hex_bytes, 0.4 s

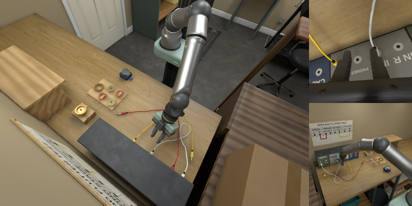R 49 651 195, -37 82 -44, 64 -12 -76, 30. Base. Camera 742, 6 86 51, 100 -6 0

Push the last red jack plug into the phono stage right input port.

78A34C7C09D07D0994B9D800800800
